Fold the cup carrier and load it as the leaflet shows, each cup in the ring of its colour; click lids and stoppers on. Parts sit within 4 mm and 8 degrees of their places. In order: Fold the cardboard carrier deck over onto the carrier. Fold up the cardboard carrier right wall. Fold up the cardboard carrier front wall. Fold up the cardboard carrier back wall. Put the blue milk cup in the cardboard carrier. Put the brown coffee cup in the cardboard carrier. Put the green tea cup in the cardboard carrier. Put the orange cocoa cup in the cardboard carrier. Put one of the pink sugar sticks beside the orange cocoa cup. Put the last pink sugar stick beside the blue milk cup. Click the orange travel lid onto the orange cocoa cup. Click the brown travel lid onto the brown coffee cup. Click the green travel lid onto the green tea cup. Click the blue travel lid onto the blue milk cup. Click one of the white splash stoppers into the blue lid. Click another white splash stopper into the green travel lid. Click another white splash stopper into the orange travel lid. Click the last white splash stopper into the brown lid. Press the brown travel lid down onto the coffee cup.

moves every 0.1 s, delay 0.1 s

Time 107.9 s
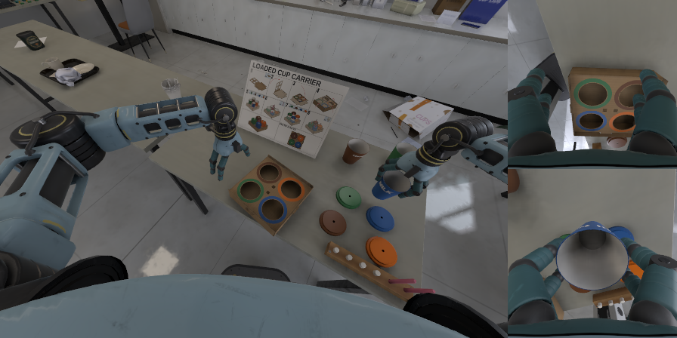C556 R610620322500600500562500422063t519461631i519540631m481539631r481462631e626552247 L480617340500600500566500575112t518566631i519434631m481434631r481566631e412558306 E506556

R426491488e495500520
R426492488
R426492488
R427492489
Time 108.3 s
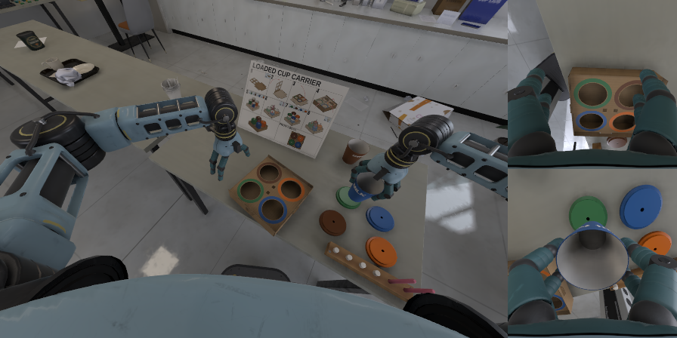C556 R586618318500600501562500422063t519461631i519540631m481539631r481462631e625552253 L480618340500600500566500575112t518566631i519434631m481434631r481566631e412558306 E506556

R427491489
R427491489
R427491489e473504547
R427492489
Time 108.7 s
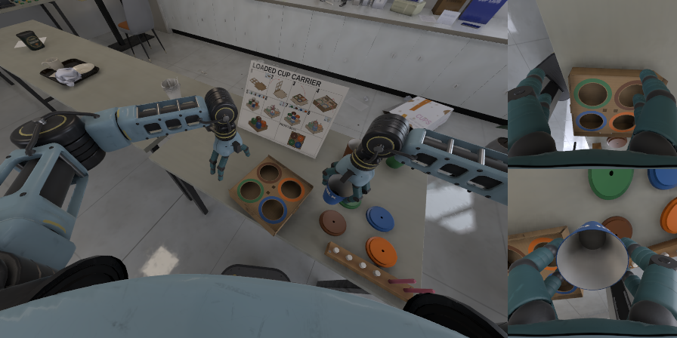C556 R562615315500600500562500422063t519461631i519540631m481539631r481462631e620554265 L480618340500600500566500575112t518566631i519434631m481434631r481566631e412558305 E506556

R428492489
R428493488
R429494489
R433497489
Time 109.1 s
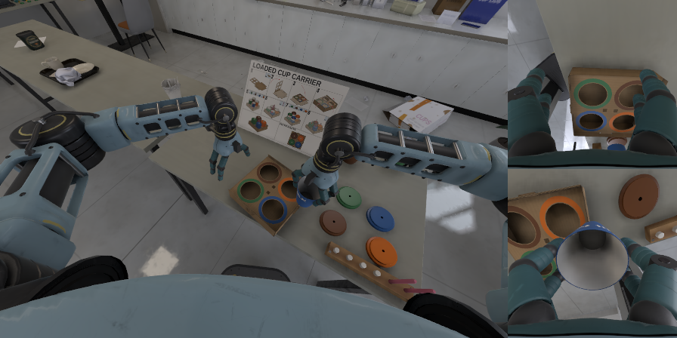C556 R539612311500600500562500422063t519461631i519540631m481539631r481462631e609555281 L480617340500600500566500575112t518566631i519434631m481434631r481566631e412558305 E506556

R444504491
R458510492
R476510495
hold
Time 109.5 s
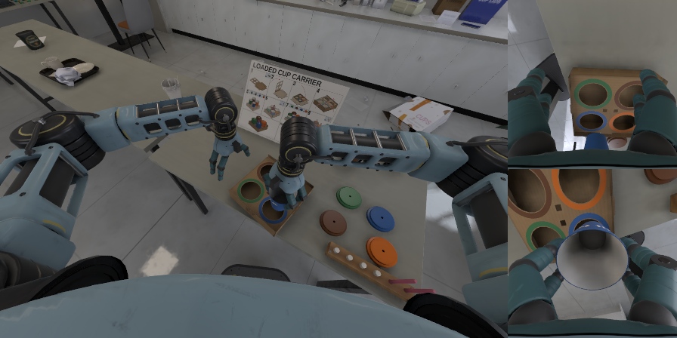C556 R519613308500600500562500422063t519461631i519540631m481539631r481462631e594558292 L480617340500600500566500575112t518566631i519434631m481434631r481566631e412558305 E506556

hold
hold
R500500499
hold
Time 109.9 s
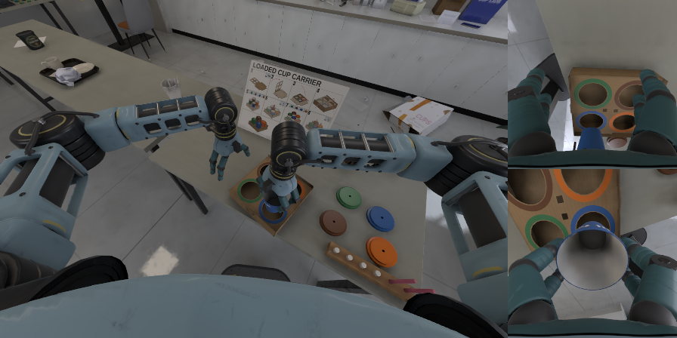C556 R516614308500600500562500422063t519461631i519540631m481539631r481462631e591559293 L480617340500600500566500575112t518566631i519434631m481434631r481566631e412558305 E506556

R500508499
R500523500
R500538500
R501547500
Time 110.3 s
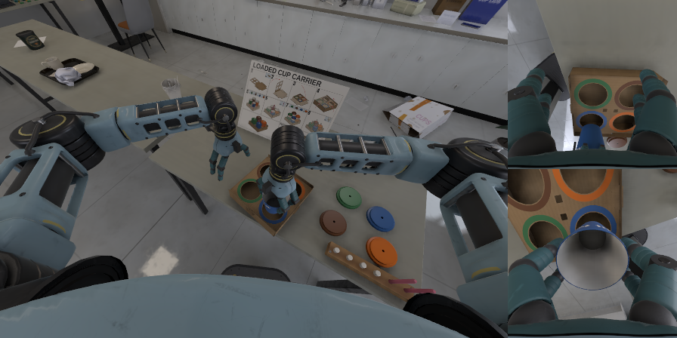C556 R516619308499600500562500422063t519461631i519540631m481539631r481462631e591560293 L480617340500600500566500575112t518566631i519434631m481434631r481566631e412558305 E506556

R501545499
R501537498
R500525498
R500513499
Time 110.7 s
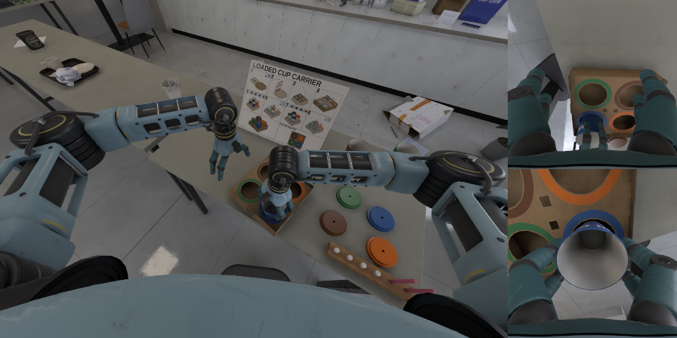C556 R516633308500600500562500422063t519461631i519539631m481539631r481462631e590566292 L480617340500600500566500575112t518566631i519434631m481434631r481566631e412558305 E506556

hold
hold
hold
Rt500502500i500496500m500497500r500503500 L488499500
R500499499t500499500i500501500m500500501r500499500 L475499501
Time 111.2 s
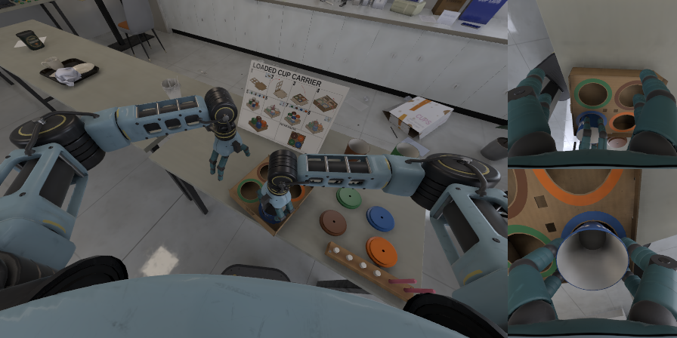C556 R516635308499600500562500422063t519461631i519540631m481539631r481462631e590568291 L480617340500600500566500575112t518566631i519434631m481434631r481566631e412558305 E506556

R500493499t500498500i500502500m500502500r500498500 L462499503
R500487499t500496500i500504500m500504500r500496500 L456500503
R500480499t500492500i500508500m500508499r500491500 L457500503
R502476499 L462500502
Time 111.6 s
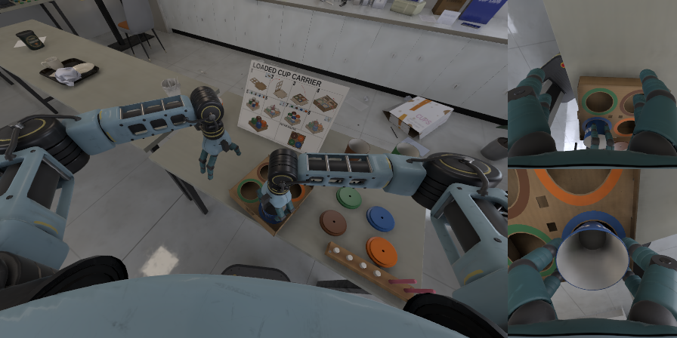C556 R516633308499600500562500422068t519458631i519542631m481541632r481460631e590567291 L470617341500600500566500576112t518566631i519434631m481434631r481566631e405557301 E506556

R510472502t500496500e508483500 L475499501
R521470506t500495500i500505500m500507500r500493500
R537474511t500492500i500508500m500510500r500491500
R552481515
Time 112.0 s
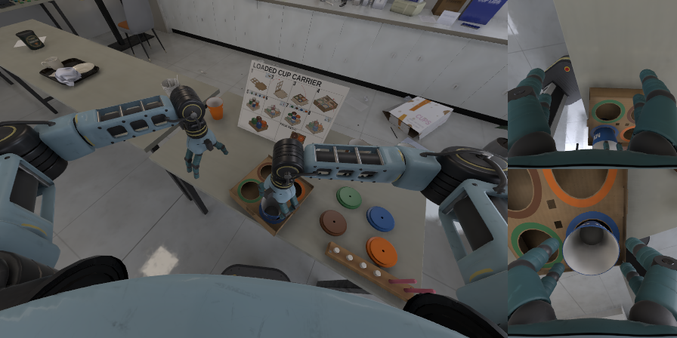C556 R519625309499600500562501422082t519451631i519549631m481548631r481452631e594563291 L460617342500600500566500575112t518566631i519434631m481434631r481566631e399557297 E506556

R562488519m500505500
R566492520
R566493520500499499500
R565493520
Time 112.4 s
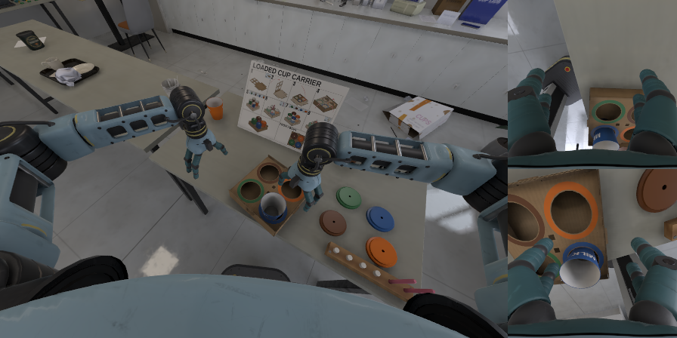C556 R537620315499600500562501422095t519444631i519555632m481556631r481445632e606558282 L460618342500600500566500575112t518566631i519434631m481434631r481566631e398557297 E506556

R565494520
R566494520
R566494520
R566494520
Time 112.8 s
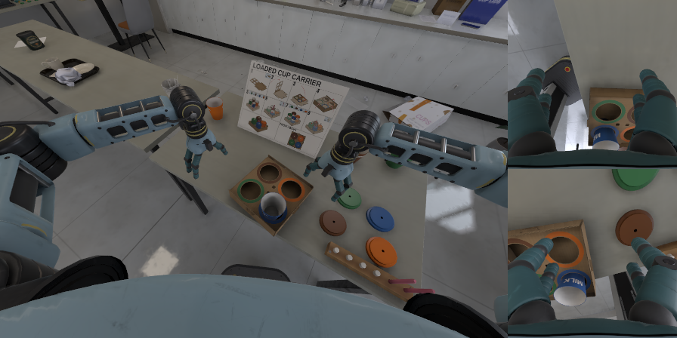C556 R558618322499600500563500422095t519444631i519555631m481556631r481445632e616555272 L460618342500600500566500575112t518566631i519434631m481434631r481566631e398557297 E506556

R565494520500499499500
R563494519
R558495517
R549496515
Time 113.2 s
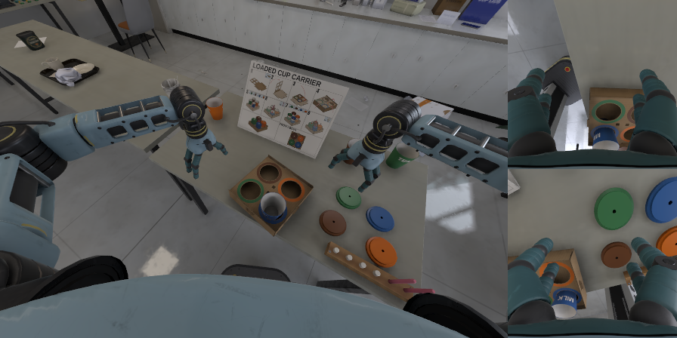C556 R580616329499600499564500423095t519444631i519555631m481556631r481445632e621553264 L460618342500600500566500575112t518566631i519434631m481434631r481566631e398557297 E506556

R532497509
R516498504
hold
hold
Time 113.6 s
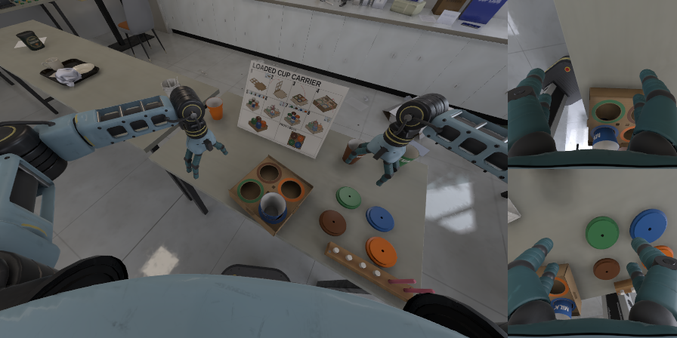C556 R593615333499600499564500423095t519444631i519555631m481556631r481444632e621553262 L460618342500600500566500575112t518566631i519434631m481434631r481566631e398557297 E506556

hold
hold
B506499499
B516498499
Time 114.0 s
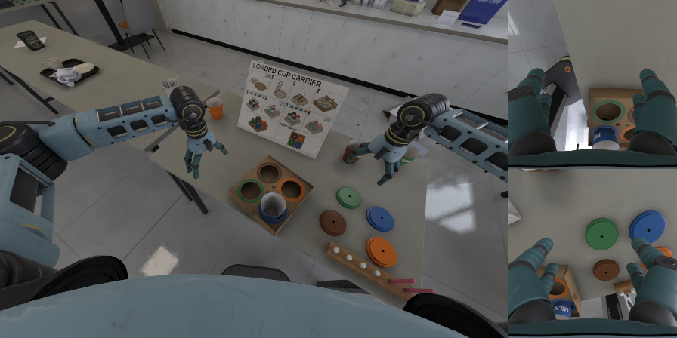C556 R593615333500600500564500423095t519444631i519555631m481556631r481444632e622553262 L460618342500600500566500575112t518566631i519434631m481434631r481566631e398557297 E506556

B529496498
B539494497
B547492496
B551492496
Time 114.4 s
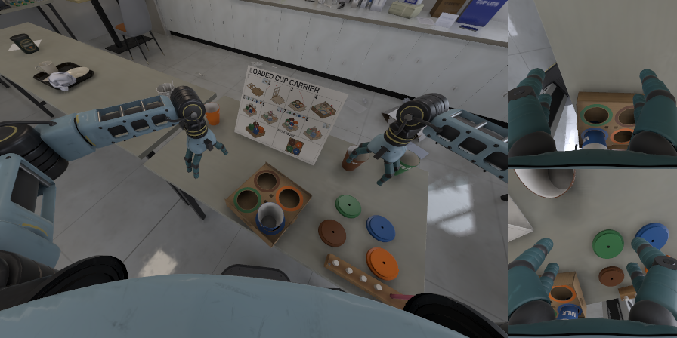C556 R593615334500600500564500423095t519444631i519555631m481556631r481444632e621553261 L460618342500600500566500575112t518566631i519434631m481434631r481566631e398557295 E506556

R500499499 B552492496
B549492496
B544493496
B536494497
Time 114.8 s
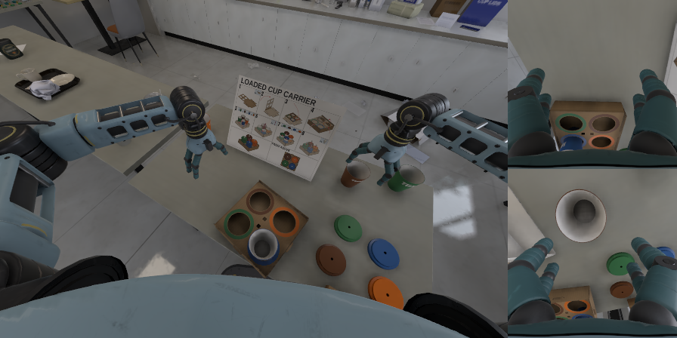C556 R593615333500600500564500423095t519444631i519555631m481556631r481444632e621553259 L460618341500600500566500575112t518566631i519434631m481434631r481566631e397556294 E506556

B526496498
B514498499
hold
hold
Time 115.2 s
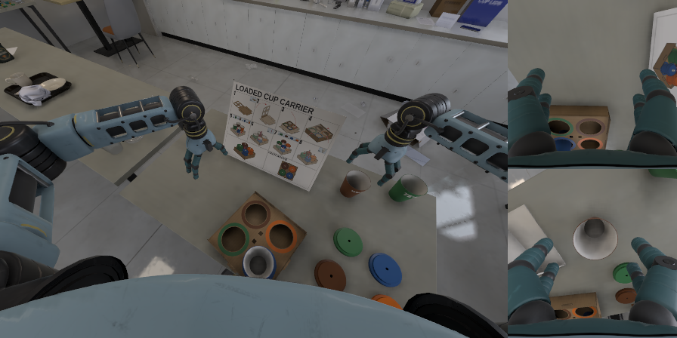C556 R593615332500600499564500423095t519444631i519555631m481556631r481444632e621553260 L460618341499600500566501575112t518566631i519434631m481434631r481566631e397556295 E506556

hold
hold
hold
hold
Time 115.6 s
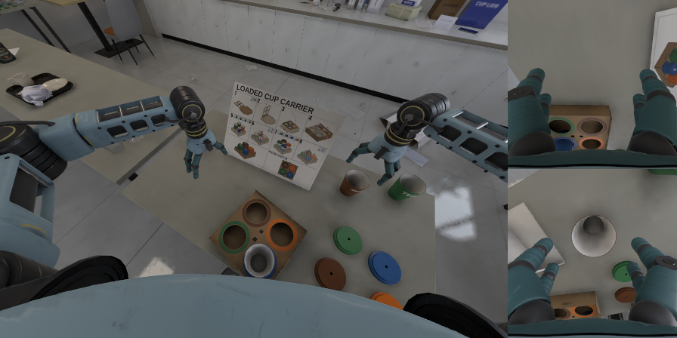C556 R593615333500600500564500423095t519444631i519555631m481556631r481444632e622553263 L460617342500600500566500576112t518566631i519434631m481434631r481566631e398557297 E506556

hold
hold
R499513496
R500529495t500505500i500495500m500494500r500505500
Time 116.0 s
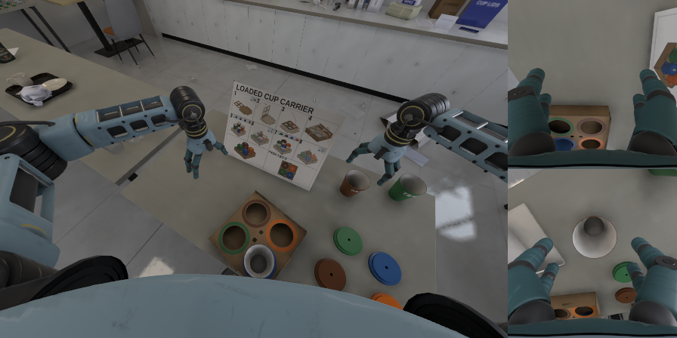C556 R593615333500600500564500423095t519444631i519555631m481556631r481444632e622553262 L460617342500600500566500575112t518566631i519434631m481434631r481566631e398557297 E506556

R500542495t500511500i500489500m500488500r500511500
R500545495t500511500m500488500
R499541496t500511500i500489500m500488500r500510500
R499534497t500511500i500489500m500488500r500510500
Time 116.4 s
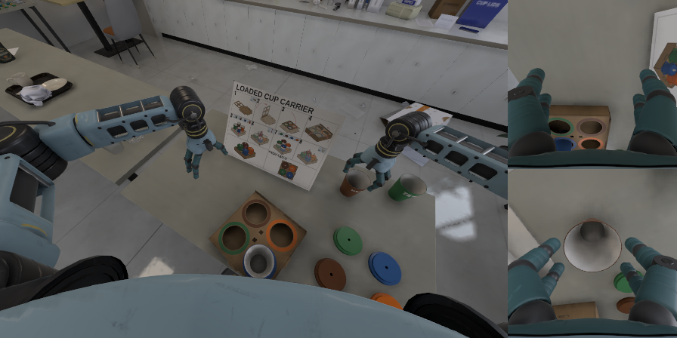C556 R593628332500600499564500423076t519455631i519546632m481546631r481454632e621556262 L460618342500600500566500575112t518566631i519434631m481434631r481566631e398557297 E506556

R499521498t500503500i500501500m500499500r500511500
R500511499i500497500m500496500r500502500
Rt500504500i500491500m500491500r500505500
Rt500505500i500487500m500489500r500505500
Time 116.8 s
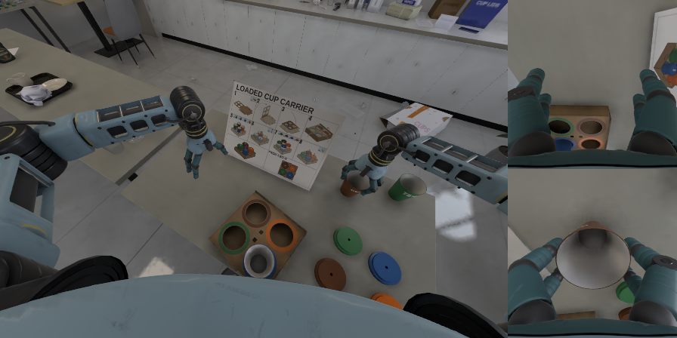C556 R593635332500600499564500423070t519459631i519544631m481542631r481460632e620559263 L460618342500600500566500575112t518566631i519434631m481434631r481566631e398557297 E506556

Rt500508499i500486499m500488499r500509499
Rt500509499i500488499m500490499
hold
Ri500490499
R499499499
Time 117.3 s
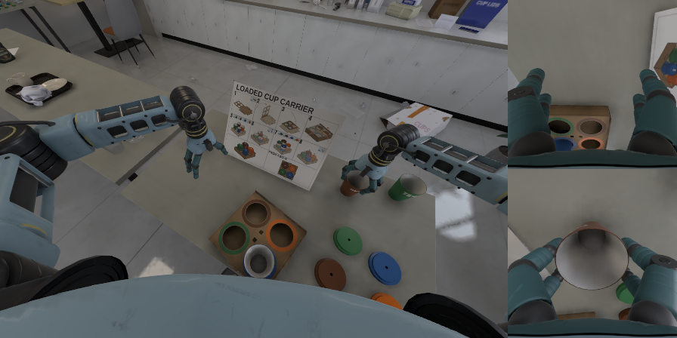C556 R593636332500600500564500423064t519460631i519540631m481538631r481461631e620559263 L460618342500600500566500575112t518566631i519434631m481434631r481566631e398557297 E506556

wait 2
R499490499
R498479499
R492469497
R482464494
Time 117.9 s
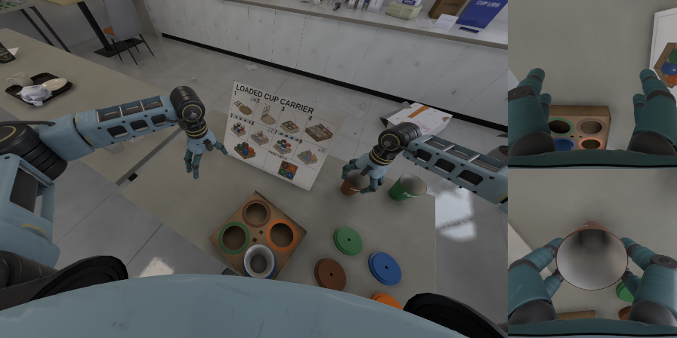C556 R593633332500600500564500423063t519461631i519539631m481538631r481462631e621558263 L460618342500600500566500575112t518566631i519434631m481434631r481566631e398557297 E506556

R467465489
R453468485
R443472482
R438475481e491494519
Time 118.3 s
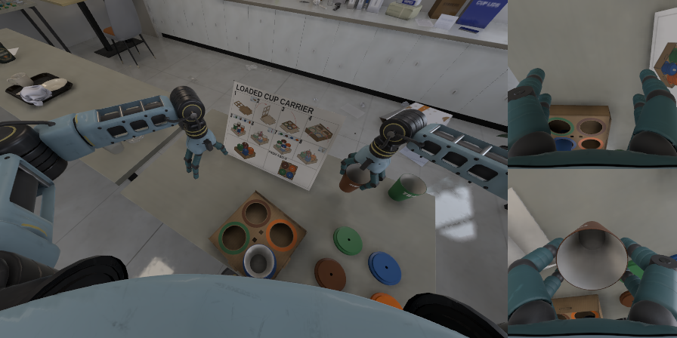C556 R584622329500600500564500423063t519461631i519539631m481538631r481462631e621556262 L460618342500600500566500575112t518566631i519434631m481434631r481566631e398557297 E506556

R437477481e488495523
R436478481
R436480480
R436482480
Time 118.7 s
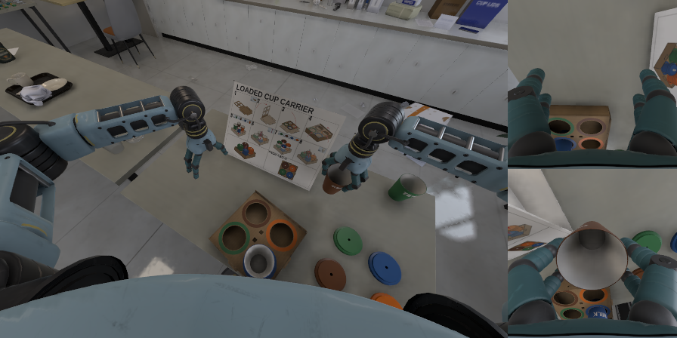C556 R564614323501600500564500423063t519461631i519539631m481538631r481462631e618554269 L460618342500600500566500575112t518566631i519434631m481434631r481566631e398557297 E506556

R436485480
R436486480
R435488480
R435490480
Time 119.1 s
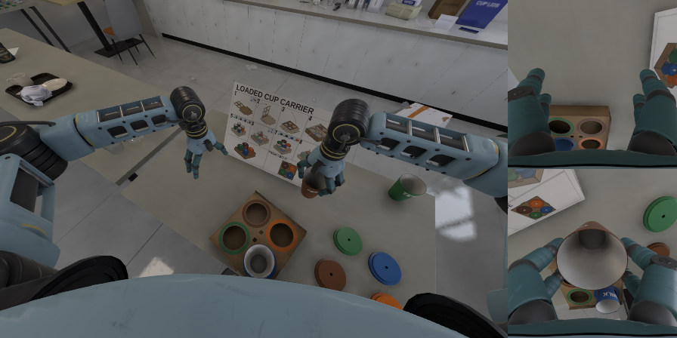C556 R543609317501600500564500423063t519461631i519539631m481538631r481462631e610555280 L460618342500600500566500575112t518566631i519434631m481434631r481566631e398557297 E506556

R434493479
R435494479e451499533
R437497480
R440500481
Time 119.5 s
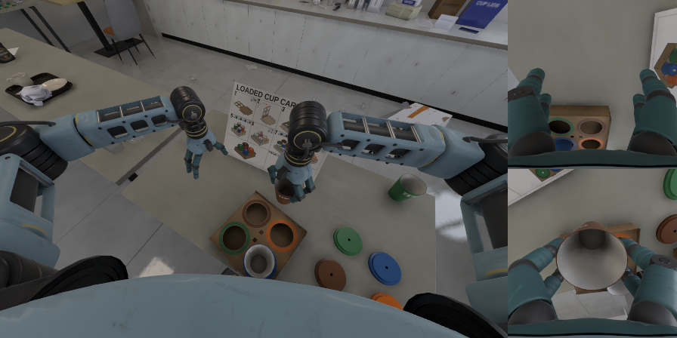C556 R521606310501600500564500423063t519461631i519539631m481538631r481462631e595555292 L460618342500600500566500575112t518566631i519434631m481434631r481566631e399557297 E506556

R451507484
R464512488
R480511492
hold
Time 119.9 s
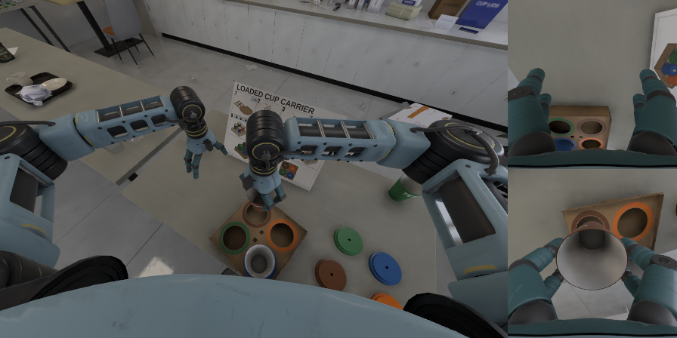C556 R504607305501600500564499423063t519461631i519539631m481538631r481462631e580556298 L460618342500600500566500575112t518566631i519434631m481434631r481566631e399557297 E506556

R499502498
hold
hold
hold
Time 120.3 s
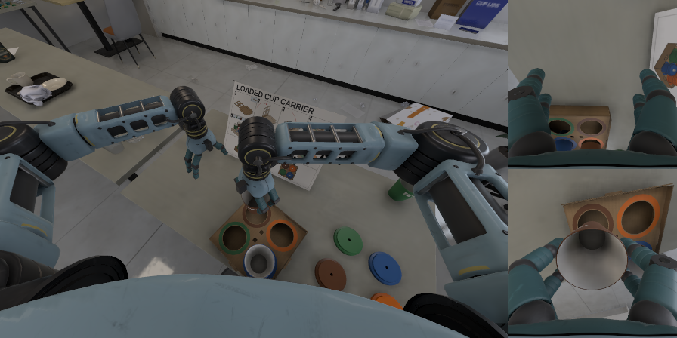C556 R502609304500600500564500423063t519461631i519539631m481538631r481462631e578557299 L460618342500600500566500575112t518566631i519434631m481434631r481566631e399557297 E506556

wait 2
R502500499
hold
R502500499
hold
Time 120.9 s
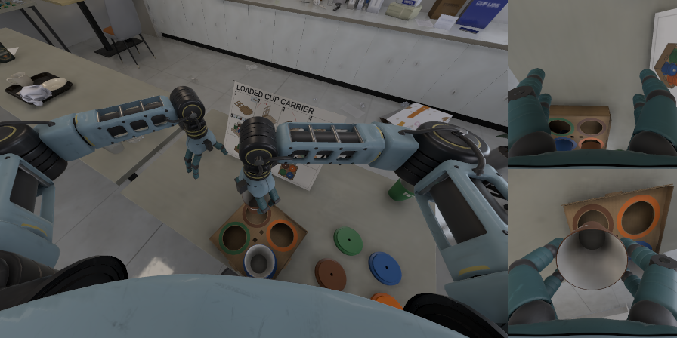C556 R502609304500600500564500423063t519461631i519539631m481538631r481462631e578557299 L460618342500600500566500575112t518566631i519434631m481434631r481566631e399557297 E506556

hold
R501513498
R502528498
R502541498
R502546499
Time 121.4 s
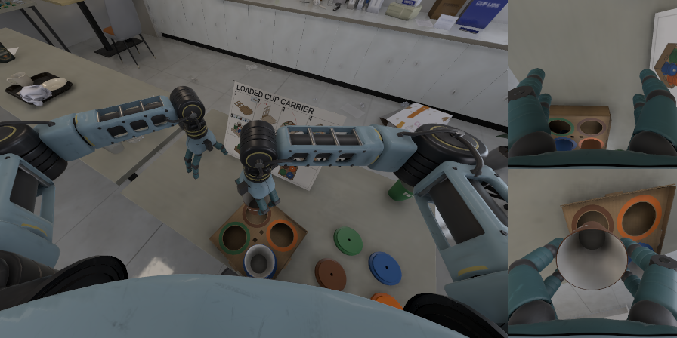C556 R502613304500600500564500423063t519461631i519539631m481538631r481462631e578558299 L460618342500600500566500575112t518566631i519434631m481434631r481566631e399557297 E506556

R501546499
R501543499
R501535499501500500500
R501527498
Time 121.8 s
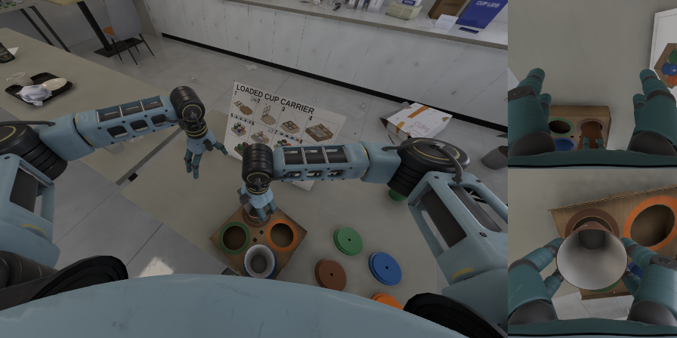C556 R502628304500600499564499423063t519461631i519539631m481538631r481462631e578565297 L460618342500600500566500575112t518566631i519434631m481434631r481566631e399557297 E506556

R501516499
hold
hold
hold
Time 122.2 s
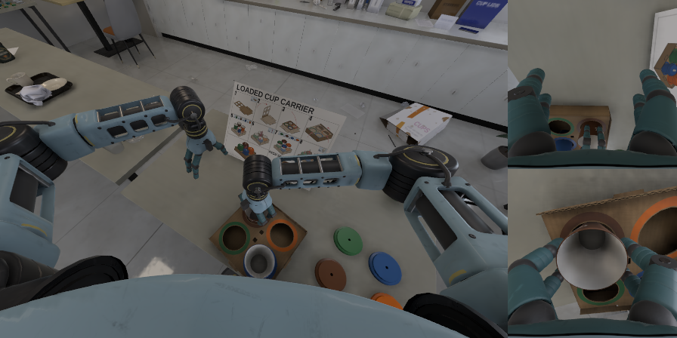C556 R502635304500600500564500423063t519461631i519539631m481538631r481462631e577568296 L460618342500600500566500575112t518566631i519434631m481434631r481566631e399557297 E506556

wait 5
Rt500504500i500494500m500494500r500505500
Rt500501500i500498500m500498500r500501500
Rt500499500i500501500m500501500r500499500
Rt500497500i500504500m500503500r500496500
Rt500495500i500505500m500506500r500494500
Rt500492500i500509500m500510500r500491500
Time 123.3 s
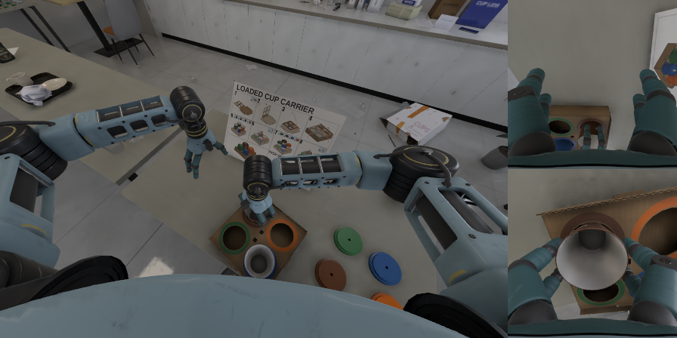C556 R502635304500600500564500423068t519458631i519542631m481540631r481459631e577568296 L460618342500600500566500575112t518566631i519434631m481434631r481566631e399557297 E506556

Rt500494500i500505500m500507500r500494500
Rt500497500
R500498499
R500492499
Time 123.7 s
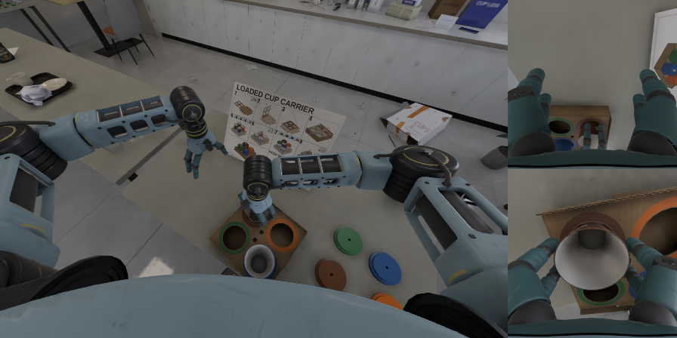C556 R502635304500600500564500423080t519452631i519547631m481547631r481453631e577568296 L460618342500600500566500575112t518566631i519434631m481434631r481566631e399557297 E506556

R500486499
R501480498
R503476499
R513473501
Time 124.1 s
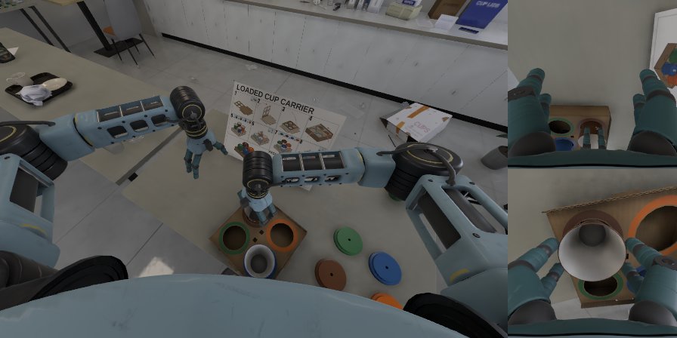C556 R502631304500600500564500423080t519452631i519547631m481547631r481453631e578567297 L460618342500600500566500575112t518566631i519434631m481434631r481566631e399557297 E506556

R525472503500499500500t499493500i500507500m500507500r500493500
R544478506t499492500i500509500m500509500r500491500
R558485508500498500500
R567491510t500497500
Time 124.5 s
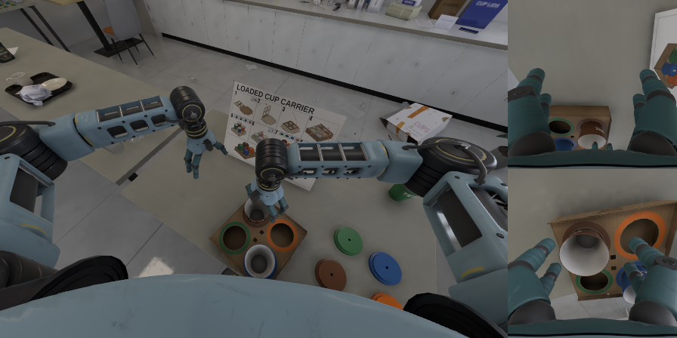C556 R511622306500600501564501423092t518446631i519554631m481553631r481447631e585562295 L460618342500600500566500575112t518566631i519434631m481434631r481566631e399557297 E506556

R570495510499498500500
R571497510
R571498510500498499500
R571498510500498499500
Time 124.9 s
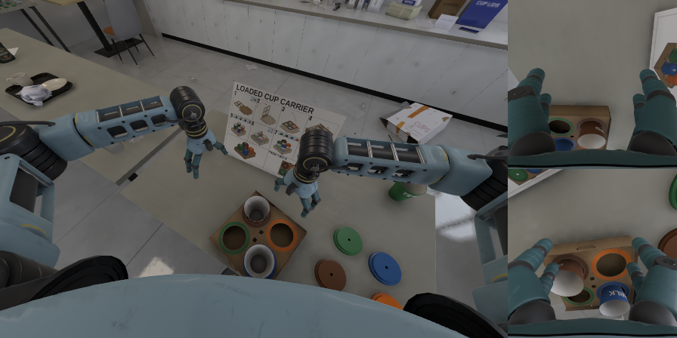C556 R534621310499600500566501425096t518444631i519556631m481556631r481444631e604559285 L460618342500600500566500575112t518566631i519434631m481434631r481566631e398557297 E506556

R571498510500498499500
R571499511500498499500
R570499511
R570500511500498499500
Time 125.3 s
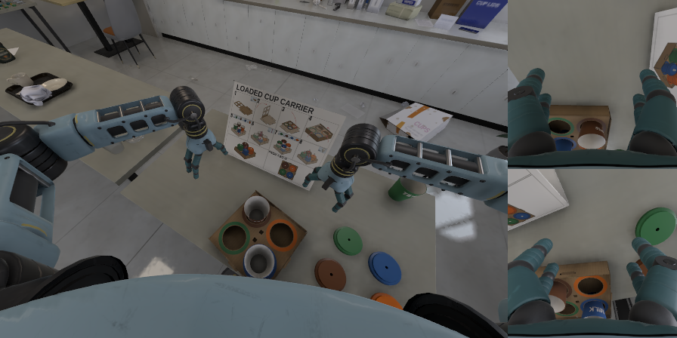C556 R557620314500600500568500426097t518444631i519556631m481556631r481444631e617555270 L460618342500600500566500575112t518566631i519434631m481434631r481566631e398557297 E506556

R570500510
R570501510500498499500
R570501510
R570502510500498499500
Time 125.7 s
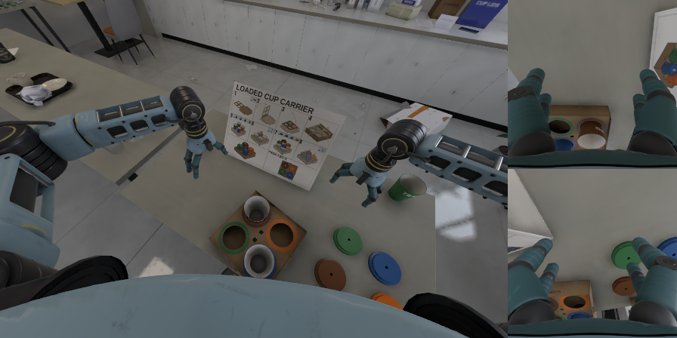C556 R580620318500600500569500428097t518444631i519556631m481556631r481444631e624553257 L460618342500600500566500575112t518566631i519434631m481434631r481566631e398557297 E506556

R570502511
R569503510501498499500
R569503511501498499500e502496494
R569503510
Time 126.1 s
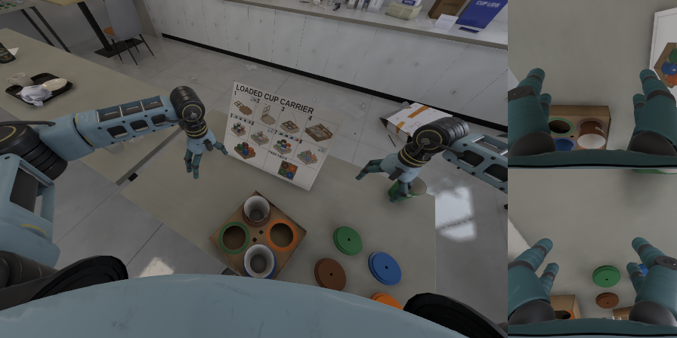C556 R604621322500600500571500429097t518444631i519556631m481556631r481444631e626552250 L460618342500600500566500575112t518566631i519434631m481434631r481566631e398557297 E506556

R569503511500498499500
R568503510
R564503510501498499500
R556502509
